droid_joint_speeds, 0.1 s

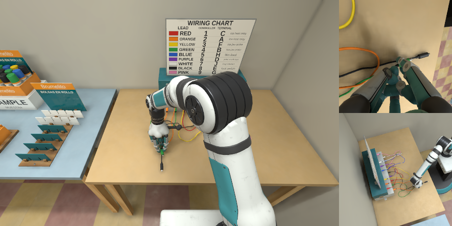R joints -27 30 102 5 63 -96, 467 232 872, -28 -6 -96, -50 86 9, 21, tips 0 25 106, 17 -8 153, 11 16 153, 5 -11 124, 23 9 78. Torso joints 608. Base. Head 0 45. Camera 23 188 1557, 71 0 -71, 0 -100 0

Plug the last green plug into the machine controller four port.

[0.01, 0.07, -0.16, -0.07, 0.03, -0.05, 0.84, 0.000, 0.000, 0.000, 0.000, 0.000, 0.000, 0.000, 0.000, 0.000, 0.000, 0.000, 0.000, 0.000, 0.000, 0.000, 0.000, 0.000, 0.000, 0.00, 0.00, 0.00]
